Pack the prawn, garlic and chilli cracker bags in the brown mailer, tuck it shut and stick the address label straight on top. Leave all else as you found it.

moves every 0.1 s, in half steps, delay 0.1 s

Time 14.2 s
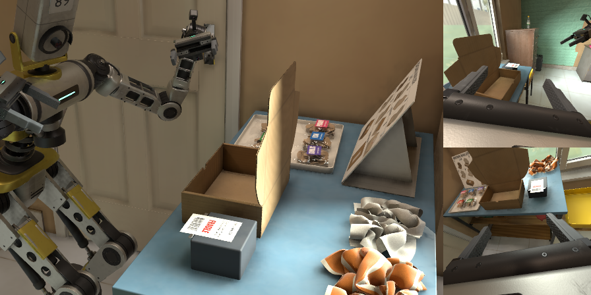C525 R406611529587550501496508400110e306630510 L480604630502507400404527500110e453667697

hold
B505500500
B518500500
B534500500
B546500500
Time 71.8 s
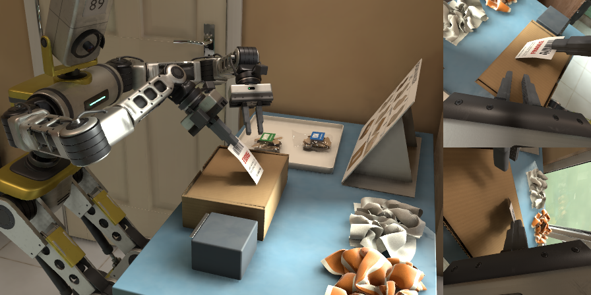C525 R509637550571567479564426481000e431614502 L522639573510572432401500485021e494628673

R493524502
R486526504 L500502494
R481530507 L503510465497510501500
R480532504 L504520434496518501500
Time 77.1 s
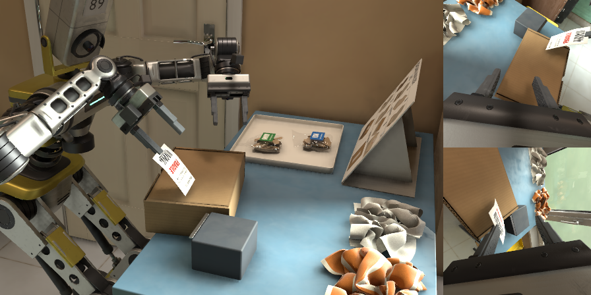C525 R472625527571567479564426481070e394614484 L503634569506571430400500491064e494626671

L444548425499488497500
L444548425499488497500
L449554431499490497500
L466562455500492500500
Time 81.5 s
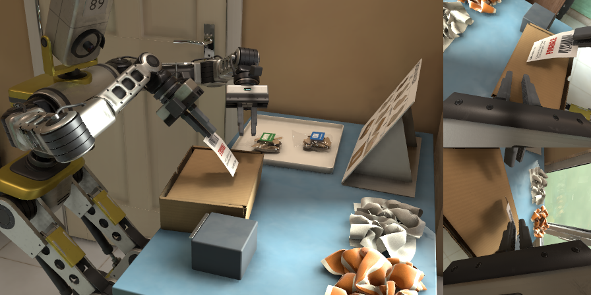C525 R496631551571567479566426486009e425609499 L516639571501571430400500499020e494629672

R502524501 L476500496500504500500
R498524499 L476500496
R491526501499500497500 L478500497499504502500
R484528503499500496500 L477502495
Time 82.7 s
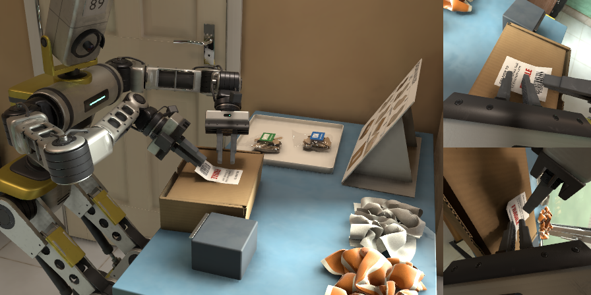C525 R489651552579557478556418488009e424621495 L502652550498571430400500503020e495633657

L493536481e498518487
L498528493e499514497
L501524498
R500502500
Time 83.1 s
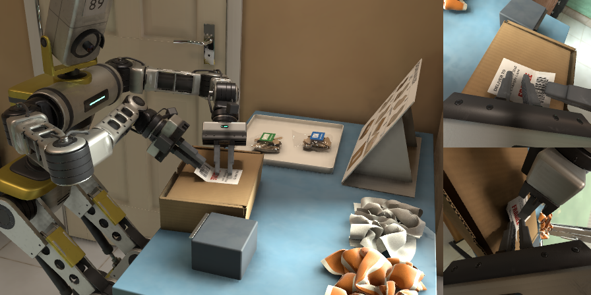C525 R488651552579557478556418489009e424621495 L502655548499570428400501502020e494635656

hold
L500526500
hold
hold
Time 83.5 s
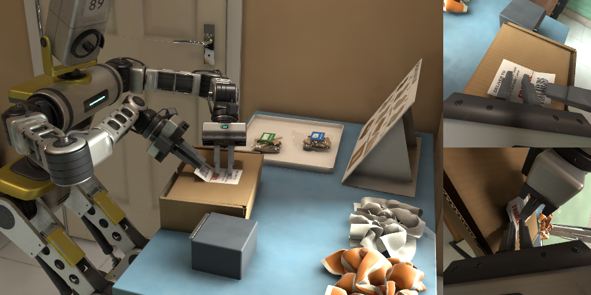C525 R488652552579557478556418489009e424621495 L502655547499569428400501503020e494635656

hold
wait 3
R498498499
R494496500
R489494503
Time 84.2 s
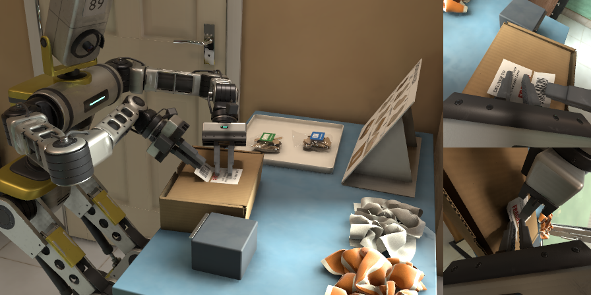C525 R488652552579557478556418489009e424621495 L502655547499569428400501503020e494635656

R484490503
R484488503
R484486503
R484484503
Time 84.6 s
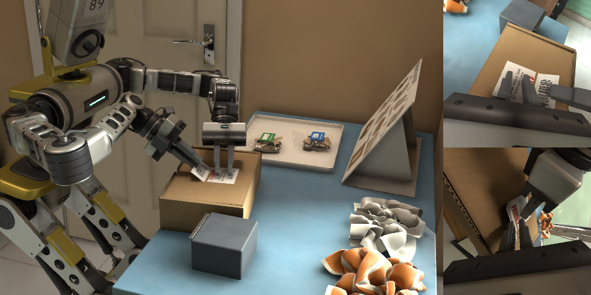C525 R486651553579558478557419489009e423621495 L502655547499569427400501503020e494635656

R482482503
R484480503
R486480504
R491484503
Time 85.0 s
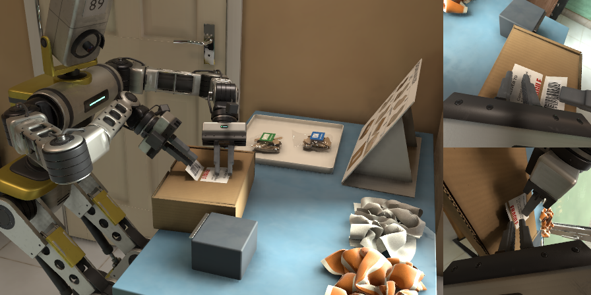C525 R482649553578559478558419488010e423619495 L502655547499569427400501503020e494635656

hold
hold
hold
hold
hold
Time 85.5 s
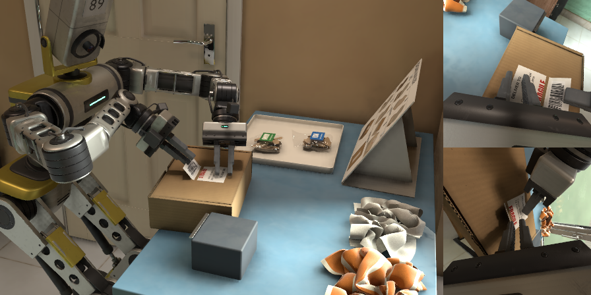C525 R482649553578559478558419488010e423619495 L502655547498569427400500503020e494635656

R500496500501500503500
R503504499503500511500e498490499
R500510500505500518500
R496512501507500525500
R496516501507500530500
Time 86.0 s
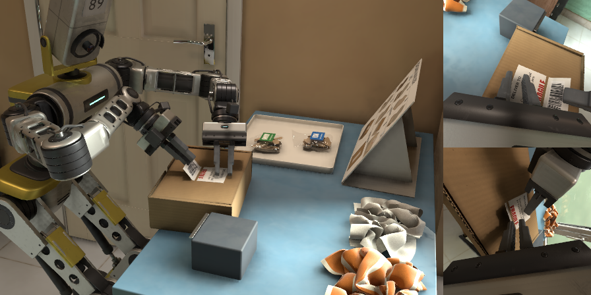C525 R481650554571567479565426486009e423618495 L502655547498569427400500503020e494635656

R498514499507498532500
R498516499506498533500
R498518499508500534500
R498520499508500534500
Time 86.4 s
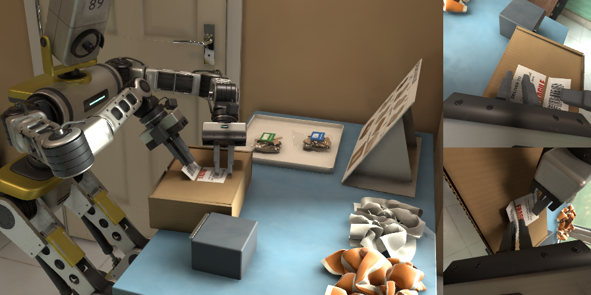C525 R481651554555582483580442484008e424617496 L502655547498569427400500503020e494635656

R498520499507500532500
R498520499507500530500
R500520500506500527500
R501518498505500518500
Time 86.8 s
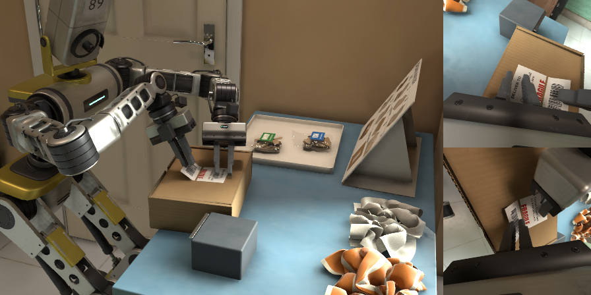C525 R480652554538591487590460481008e427616498 L502655547498569427400500503020e494635656

L501526503
R501514498501500504500
R501514498
hold
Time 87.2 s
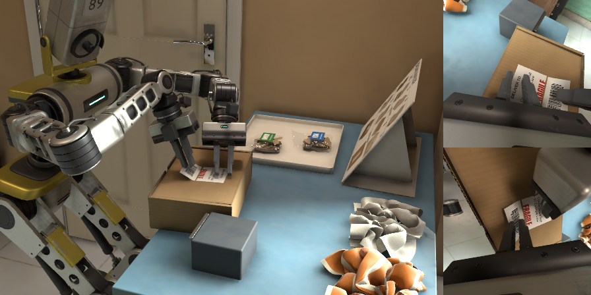C525 R480653554534593488591464481009e427617498 L502655547498569428400500503020e494635656

hold
L501514503
L503502503
L512490514
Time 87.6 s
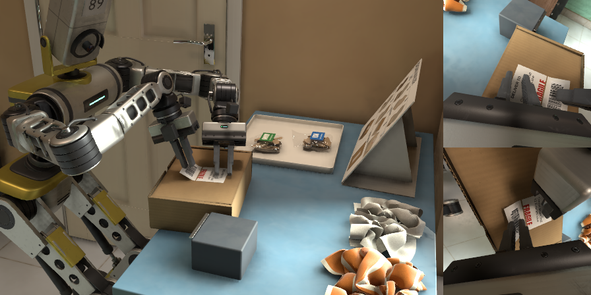C525 R480654554534593488592465481009e427617498 L502655548498570428400500503020e494635656

R502504501499500502500 L522480530
R500502500501500511500 L526482550500502500500
R498506499504500520500 L521496566
R500508500505500523500 L517508564
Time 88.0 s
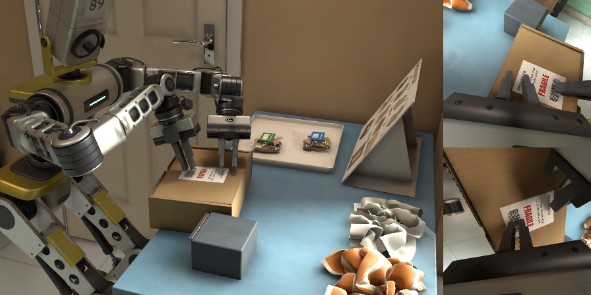C525 R480655554528595489593470480009e428617500 L506652555497571429400500503020e494634664

R500510500505500523500 L513516552
R498510499504500520500 L507520530
R498510499505500518500 L503520511
R498508499503500516500e508492509 L500514500
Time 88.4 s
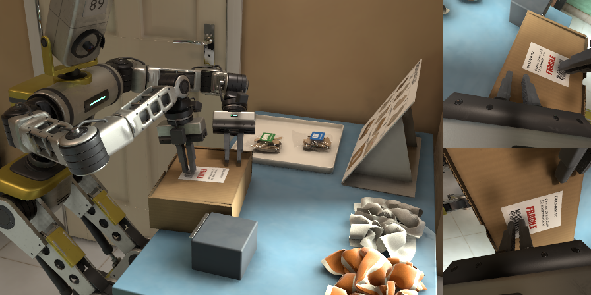C525 R480657554513599492597486480009e431618502 L508655564497570429400500503020e493636671

R500508500504500514500e506486508
R500506500501500509500e504494506
hold
hold
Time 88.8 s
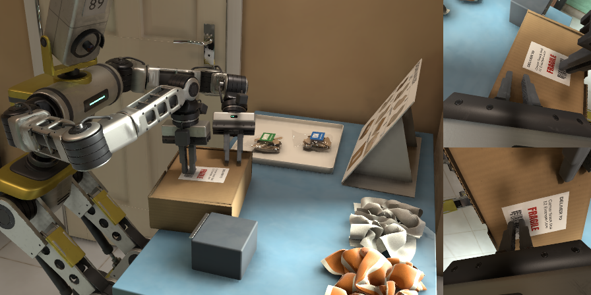C525 R480657554504600494598495480009e432616503 L508655564498570429400500504020e493636671

hold
R500508500
R500512500
R500514500
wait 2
R500510500 L501506504504500501540
R497490501e496486499 L504470520504500501540
R487468502499500497500e488462498 L511430544502500501540
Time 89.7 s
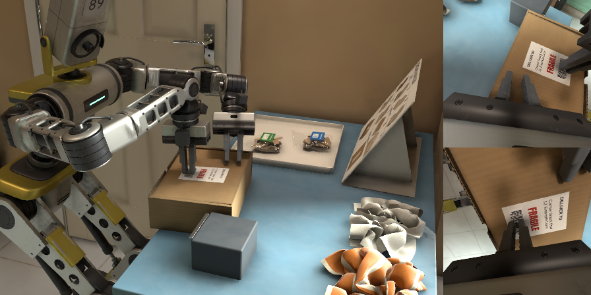C525 R480657554504600495598495480009e432616503 L507655565497571429400500504041e493635672

R456464507496500486500e468460481 L515406570500500500514
R425480512493500477500e453472468 L519410590
R410498513494500473500 L523414598
R414514514494500473500 L521422593
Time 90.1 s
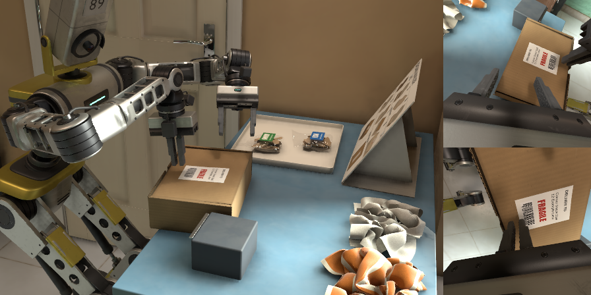C525 R469652555516598491596483480009e423609497 L511636581498571429400500503071e491628683

R444542510495500475500 L513452559
R480564502497500482500 L504484520
R508562496497500489500 L502500501
R522542497499500491500
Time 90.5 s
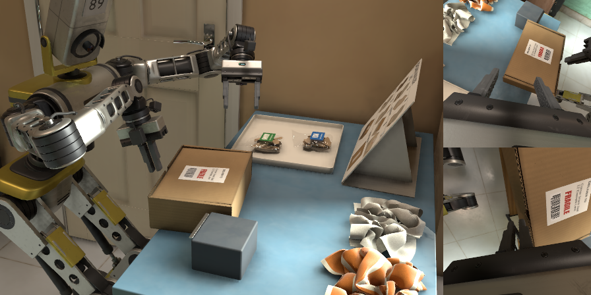C525 R459662556531594488592467481009e420614494 L513628591498571430400500503071e490625687

R529522501498500493500
R535508503498500493500
R542502505499500491500
R549502505499500491500
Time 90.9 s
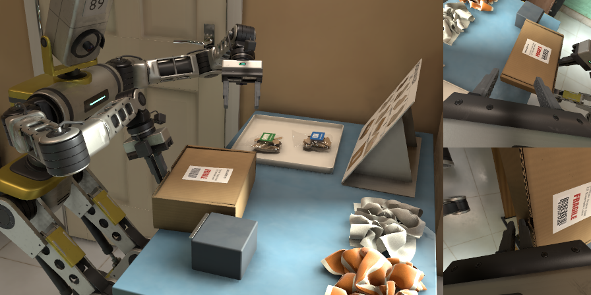C525 R466666557537592487590461481009e423616496 L513628591498571430400500503071e490625687

R553502506497500491500
R553500506497500489500
R551500506497500489500
R547500505499500489500
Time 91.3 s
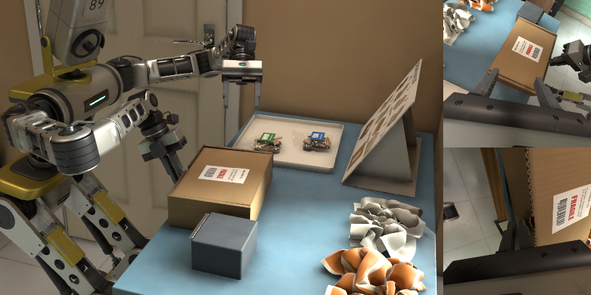C525 R477666558543589485587455482009e428617499 L513628591498571430400500503071e490625687

R539502504499498491500
R528502503
R516500503499500497500
R506500502
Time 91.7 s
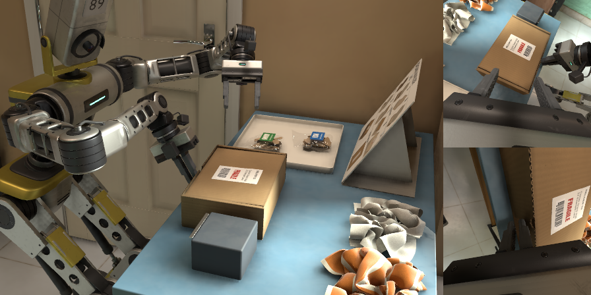C525 R484666559548587485585450483009e430617501 L513628591498571430400500503071e490625687

hold
hold
hold
hold
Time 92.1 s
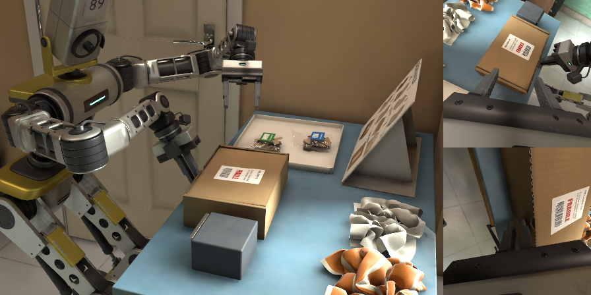C525 R484666559548586484585450483009e430617501 L513628591498571430400500503071e490625687

R497498501
hold
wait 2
R479484500
R458464499501500498500
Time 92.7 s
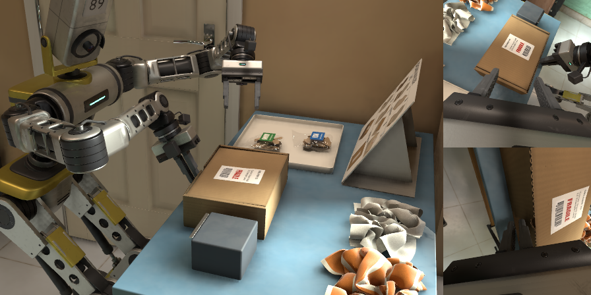C525 R484666559548586484585450483009e430617501 L513628591498571430400500503071e490625687

R458432493499500496500e470460482 L500500500
R468406481498500493540e461448483
R472398464497500491540e447454475
R470406448497500489540e431468465
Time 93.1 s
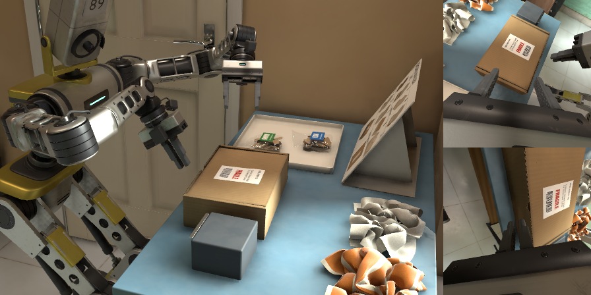C525 R476649557552584484583446484036e421608497 L514628591498571430400500503071e490625687

R468418431498500487521
R466426422497500484500
R465430418497502484500
R468436423496502486500
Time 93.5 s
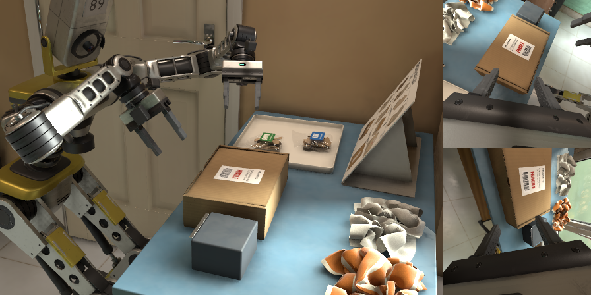C525 R469632542561578483576437485070e402607487 L513628591498571430400500503071e490625687

R480460452497500491500
R493486481
hold
hold
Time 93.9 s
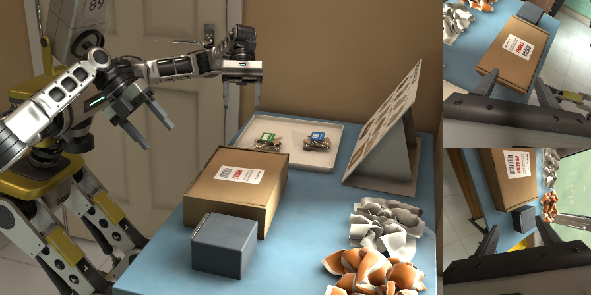C525 R465625533565574481572433486070e394608485 L513628591498571430400500503071e490625687

R500500500
hold
hold
hold
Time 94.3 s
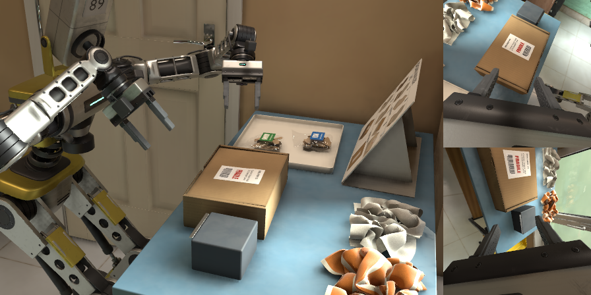C525 R465625533565574481572433485070e394608485 L513628591498571430400500503071e490625687

hold
hold
hold
hold
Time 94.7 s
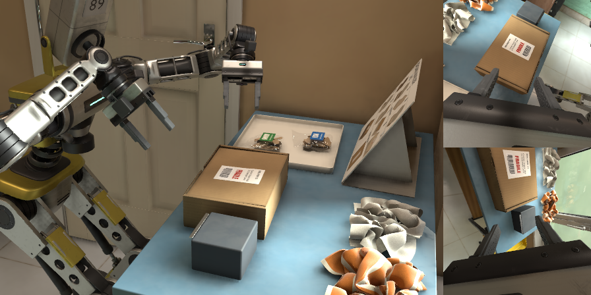C525 R465625533565574481572433485070e394608485 L513628591498571430400500503071e490625687

done
